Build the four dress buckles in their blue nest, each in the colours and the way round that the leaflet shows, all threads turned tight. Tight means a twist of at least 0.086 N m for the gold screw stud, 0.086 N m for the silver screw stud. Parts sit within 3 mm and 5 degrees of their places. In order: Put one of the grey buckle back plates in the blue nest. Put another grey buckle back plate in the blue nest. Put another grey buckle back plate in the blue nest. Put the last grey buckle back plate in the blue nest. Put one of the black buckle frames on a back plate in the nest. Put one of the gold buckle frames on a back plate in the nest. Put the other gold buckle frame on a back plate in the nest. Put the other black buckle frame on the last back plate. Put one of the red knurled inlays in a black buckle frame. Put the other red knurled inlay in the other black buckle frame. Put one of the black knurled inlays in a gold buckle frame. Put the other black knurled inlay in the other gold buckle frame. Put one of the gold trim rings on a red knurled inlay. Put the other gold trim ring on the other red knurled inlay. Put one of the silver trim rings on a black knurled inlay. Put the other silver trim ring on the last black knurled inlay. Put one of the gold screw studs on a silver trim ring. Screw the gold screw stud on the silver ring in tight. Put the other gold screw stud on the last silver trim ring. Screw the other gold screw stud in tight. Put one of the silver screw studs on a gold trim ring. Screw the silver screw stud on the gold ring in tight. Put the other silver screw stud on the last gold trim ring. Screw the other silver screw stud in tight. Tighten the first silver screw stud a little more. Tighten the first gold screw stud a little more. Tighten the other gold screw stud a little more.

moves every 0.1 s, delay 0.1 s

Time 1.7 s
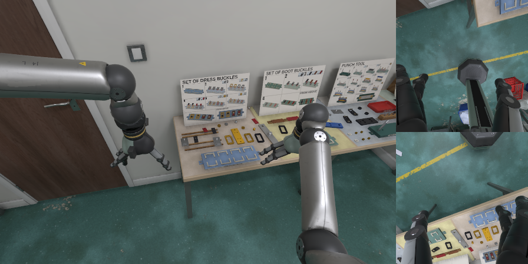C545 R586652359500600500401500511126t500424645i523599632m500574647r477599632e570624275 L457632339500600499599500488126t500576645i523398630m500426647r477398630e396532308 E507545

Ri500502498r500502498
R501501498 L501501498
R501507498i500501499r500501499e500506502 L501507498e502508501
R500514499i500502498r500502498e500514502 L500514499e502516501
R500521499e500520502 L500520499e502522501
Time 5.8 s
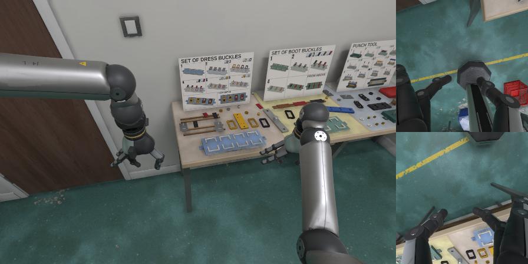C545 R587651359502600501401501511046t500464645i523599633m500528647r477599633e570624275 L457632339500600499599500488047t500536645i523398630m500472647r477398630e396532308 E507545

R505488511505502492500t500502499i500504497m500499500r500504497 Lt500498500i500499499m500501500r500499499
R505486514507502490500t500505500m500502501 Lt500496500m500497500
R506483516509502489500 Lt500497500
R505481518510502488500 Lt500497500
R503480520511502487500
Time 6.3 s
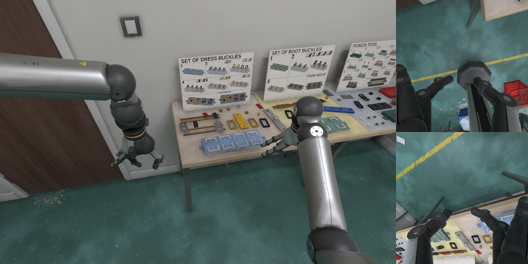C545 R590644366518598512403516516038t500470645i523602630m500526647r477602630e577622276 L457632339500600499599500488038t500531645i523398630m500474646r477398630e396532308 E507545

R501480520513501487500e516492504
R498480520515500487500e517492502
R494482520516499488500e521491502
R491484519516498489500e524489502
R488487518516496490500e525487501
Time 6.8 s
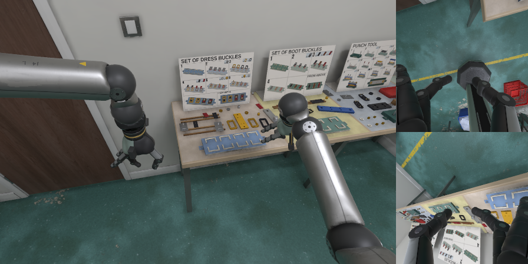C545 R590634379540585535409534524037t500471645i523602629m500526647r477602629e587618277 L457632339500600499599500488038t500529645i523399630m500473646r477399630e396532308 E507545

R483482522519489490500e529482501
R475476526520479491500e533476502
R467476522516472493500e534472503
R465483513509467493500e534468503
R472490507502465488500e533461504
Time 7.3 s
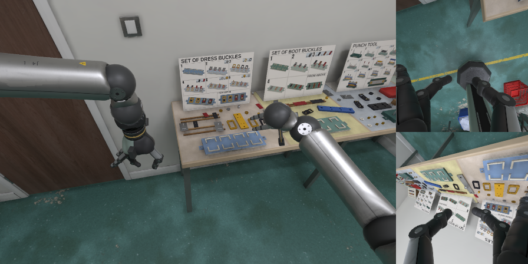C545 R578624391538561570410543512037t500472645i523602629m500526647r477602629e604607278 L457631339500600499599500488038t500529645i523399630m500473646r477399630e396532308 E507545

R487496502496467482500e530455506
R502501497491470480500e528454505
R516507490487474480500e526455501
R530512482485477480500e525454496
R541513477483480481500e524455492 L500499498
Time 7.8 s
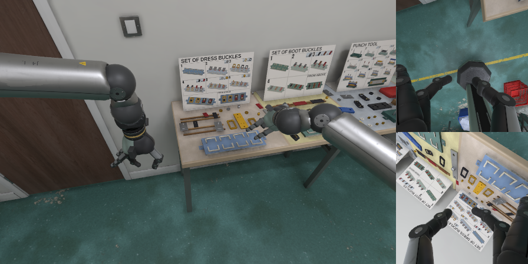C545 R573623392513561578435565460037t500472645i523602629m500526647r477602629e620584279 L457631339500600499599500488038t500529645i523399630m500473646r477399630e396532308 E507545

R551510474483484482500e519459490
R558507473483487483500e518459488
R561506469482490485500e517463486
R562504464482492488500e515468483
R562503459482494491500e513470481
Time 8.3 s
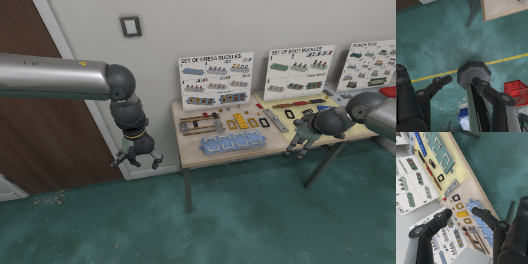C545 R601630378516578561473562427037t500472645i523602629m500526647r477602629e632562272 L457631338500600499599500488038t500529645i523399630m500473646r477399630e395532308 E507545

R560502455482496494500e511473480
R555501452482497496500e510480481
R550501450483498498500e508483479
R543502449485499500500e508483478
R536502449486500502500e507488479
